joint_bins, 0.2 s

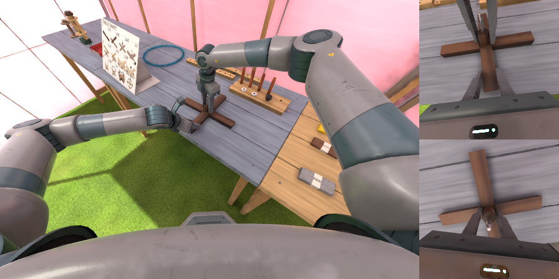R joints 92 10 -108 72 -82 74 118, 691 -16 43, 0 0 -100, -84 -54 0, 43. L joints 63 39 -85 122 -144 63 51, 600 56 22, 51 -40 -76, -61 -79 0, 40. Torso joints 670. Base. Camera 128 -2 583, 56 -2 -83, -4 -100 0

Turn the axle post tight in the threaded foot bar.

126 129 132 128 125 131 48 85 128 128 128 128 128 128 128 59 128 128 128 128
